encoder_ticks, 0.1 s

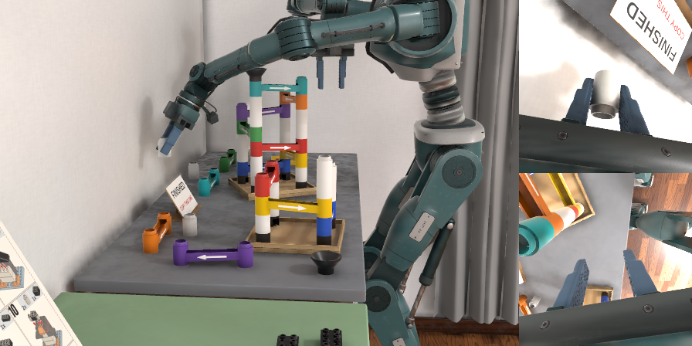R joints 100 -5 -89 107 -80 88 7, 259 101 307, 0 -1 -100, -97 -25 0, 45. L joints 83 25 -106 60 -121 60 -101, 677 254 158, 47 27 -84, -49 87 1, 31. Torso joints 417. Base. Camera 221 1978 486, 12 -97 -22, -99 -12 -1
3183,1994,1037,3269,1132,3046,2130,45,2993,2335,842,2731,676,2732,900,31,417,0,0,2048

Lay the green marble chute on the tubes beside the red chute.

3186,2001,1042,3275,1137,3050,2130,45,2995,2343,841,2743,673,2738,912,0,418,0,0,2048
